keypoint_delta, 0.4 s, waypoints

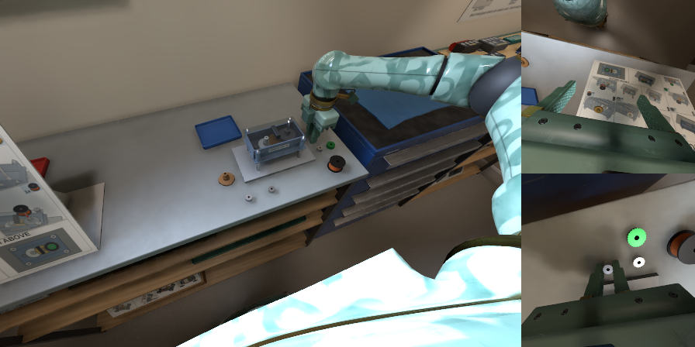R 162 444 451, 0 100 0, 37 0 -93, 17. L -422 172 88, 1 100 0, -94 1 -35, 110. Base. Head -21 55. Camera 1278, 0 82 57, 100 0 0

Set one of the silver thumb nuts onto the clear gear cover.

R499478499500500493501501511 L500500500 B500500500
